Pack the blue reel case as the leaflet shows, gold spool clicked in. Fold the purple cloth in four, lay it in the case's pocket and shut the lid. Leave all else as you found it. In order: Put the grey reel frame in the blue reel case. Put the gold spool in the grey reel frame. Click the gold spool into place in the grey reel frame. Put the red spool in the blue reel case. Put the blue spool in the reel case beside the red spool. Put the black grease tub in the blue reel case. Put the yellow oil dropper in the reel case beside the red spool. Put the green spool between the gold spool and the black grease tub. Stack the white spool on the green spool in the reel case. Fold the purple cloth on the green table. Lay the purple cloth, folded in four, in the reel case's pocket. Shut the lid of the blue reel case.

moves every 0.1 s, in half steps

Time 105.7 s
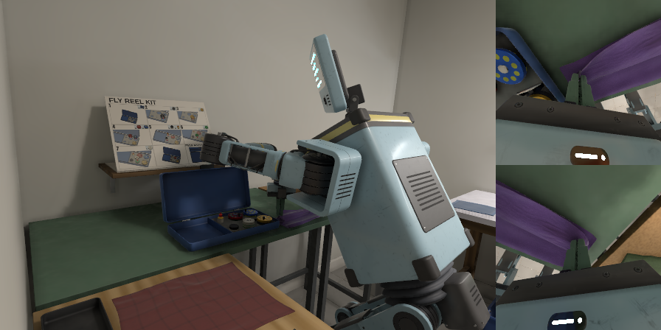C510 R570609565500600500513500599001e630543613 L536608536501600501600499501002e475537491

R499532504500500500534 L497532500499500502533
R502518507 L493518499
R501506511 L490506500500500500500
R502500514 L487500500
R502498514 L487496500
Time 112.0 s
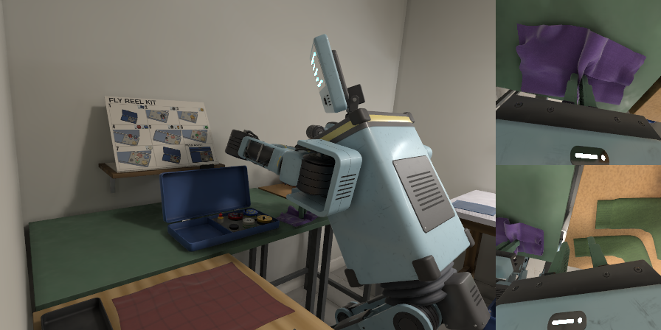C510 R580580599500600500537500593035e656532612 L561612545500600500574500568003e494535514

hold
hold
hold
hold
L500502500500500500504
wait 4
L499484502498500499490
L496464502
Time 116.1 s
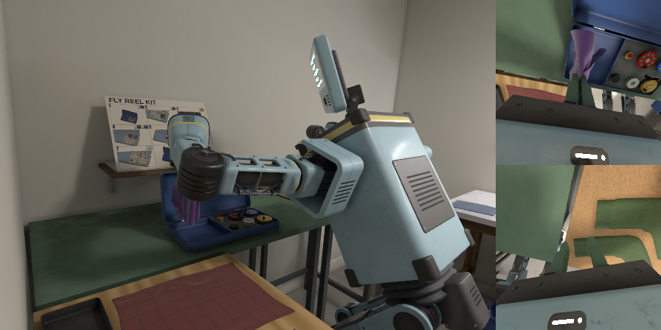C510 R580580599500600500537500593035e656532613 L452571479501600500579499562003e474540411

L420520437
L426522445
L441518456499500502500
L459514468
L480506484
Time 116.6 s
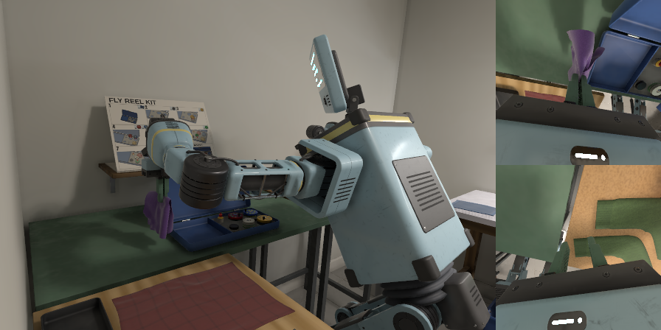C510 R580580599500600500537500593035e656532612 L437576467501600500579500562003e477543406

hold
hold
hold
hold
hold
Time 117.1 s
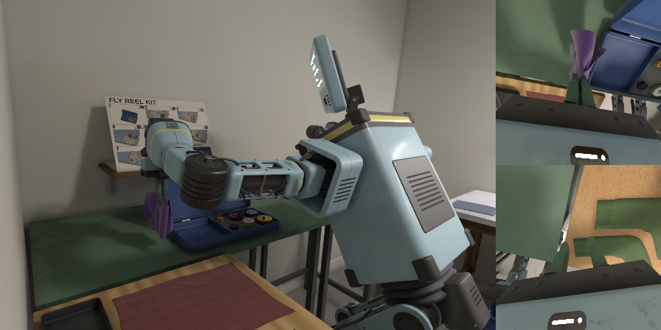C510 R580580599500600500537500593035e656532613 L437575467500600500579500562003e477543406

hold
hold
hold
hold
hold
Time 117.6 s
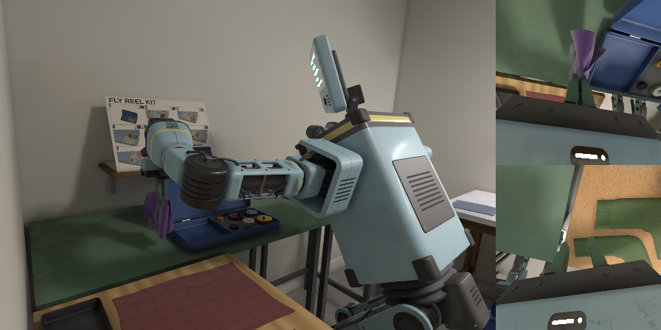C510 R580580599500600500537500593035e656532613 L437575467500600500579500562003e477543406

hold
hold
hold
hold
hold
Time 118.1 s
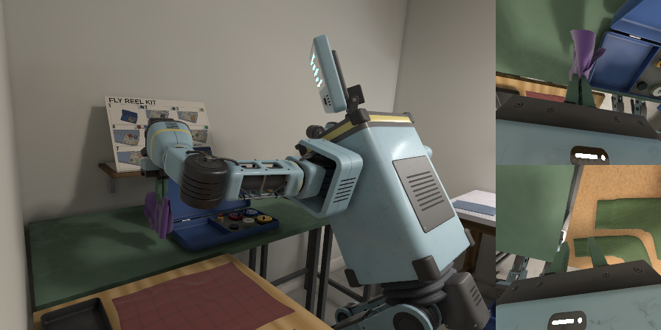C510 R580580599500600500537500593035e656532613 L437575467500600500579500562003e477543406

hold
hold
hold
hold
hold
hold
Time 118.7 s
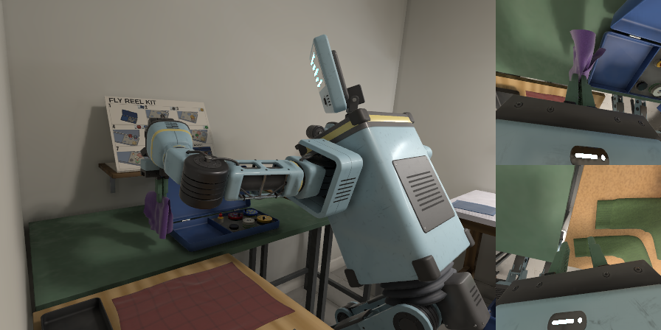C510 R580580599500600500537500593035e656532613 L437575467500600500579500562003e477543406

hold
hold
L513518505498500503500
L527536511494500508500
L539550515491500511500
L544556519490502513500
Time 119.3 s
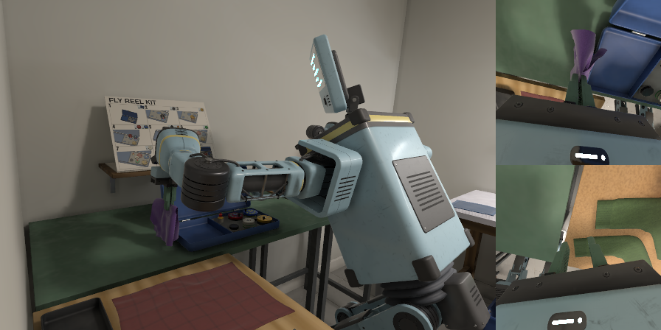C510 R580580599500600500537500593035e656532613 L443584469494600494578508561003e478544404

L548558523490502513500
L549552525492500514500
L547542527492500514500
L546534529490500513500
Re501500498 L545528530491500511500e480490535
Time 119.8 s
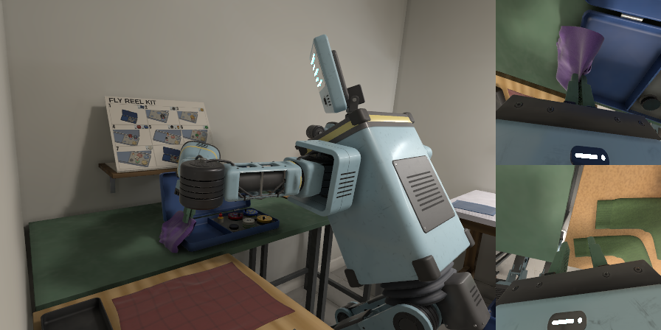C510 R580580599500600500537500593035e656532613 L455596476481597485576524560003e476545408

L544524532491500511500
L543522533491500511500
R500502500 L544526532491500511500
Re498500499 L538522530494500508500e479496550
L535520527e484494543
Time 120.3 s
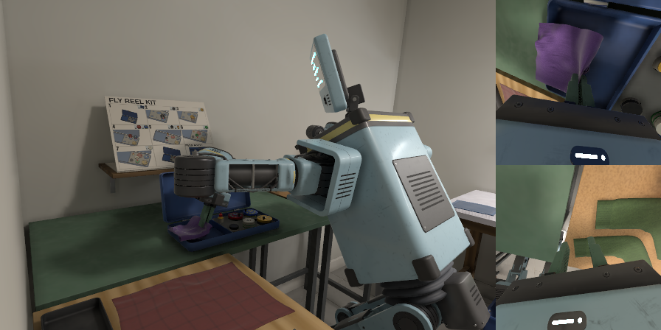C510 R580580599500600500537500593035e656532613 L466602485473594478574535558003e470544420

L531518525499500502500
L531522522498500503500
L530524521
L527520521499500502500
L516512512
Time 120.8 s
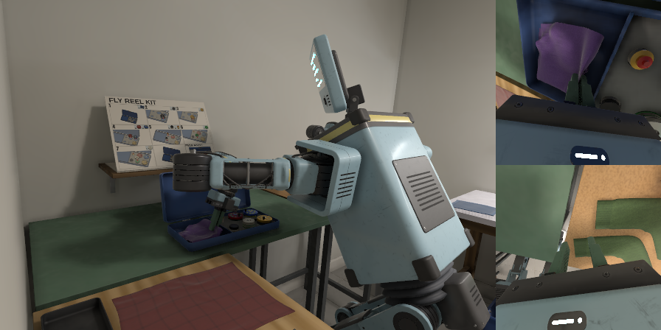C510 R580580599500600500537500593035e656532612 L474607491471593477573537557003e466544431

hold
hold
hold
hold
L500500500500502500512
hold
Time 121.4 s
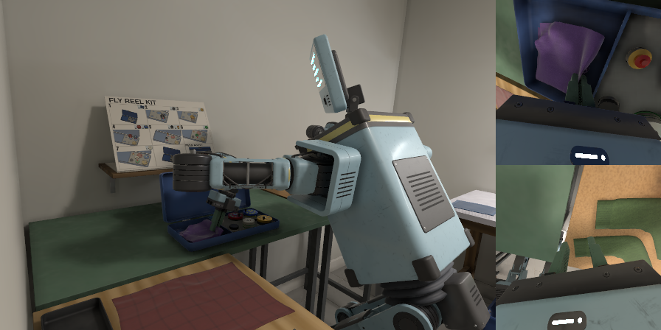C510 R580580599500600500537500593035e656532612 L474608491471593477573537557005e466544431

hold
hold
L502496501
L501480506
L501464508
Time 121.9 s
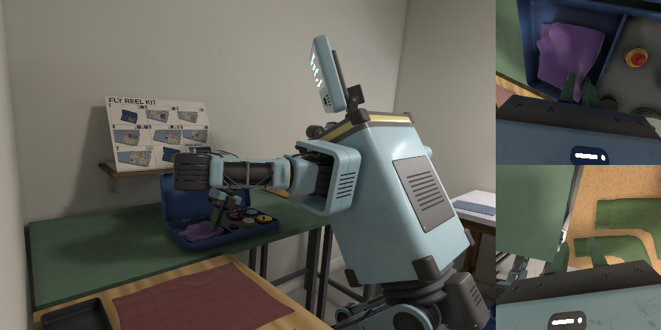C510 R580580599500600500537500593035e656532612 L474605492471593477573537557015e466544432

L495456509
L490454510501498498500
L483454512509498489500
L480454512515500481500
L477450513517500475500
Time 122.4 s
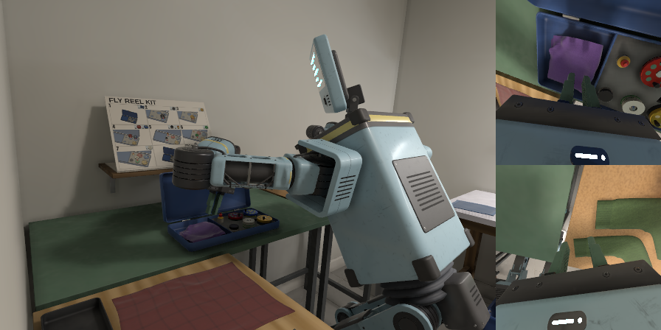C510 R580580599500600500537500593035e656532613 L470592494480597484576525560015e467541428

L473448515518500474500
L473454512517500478500e510488475
L478466508511500486500
L489482504505500494500
hold
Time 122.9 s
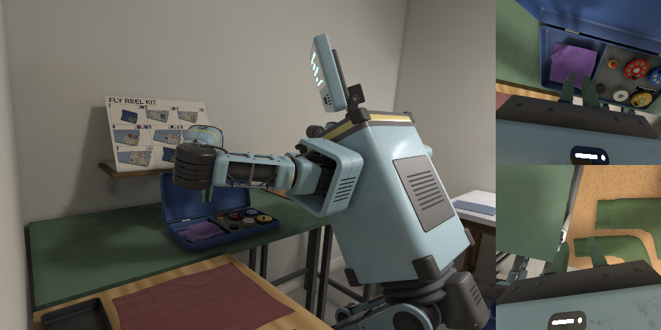C510 R580580599500600500537500593035e656531612 L465583497495600495579507561015e469538423

hold
L500498500
hold
hold
L502482507501500498500
L506458518
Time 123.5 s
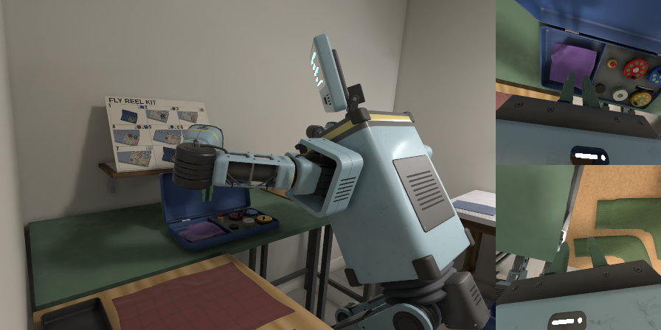C510 R580580599500600500537500593035e656531612 L466581497495600496579507561015e469538424

L513438533
L516426548501500498500
L514418560e492458565
L509420566501498498500e496454573
L503424574501498498500e501450580
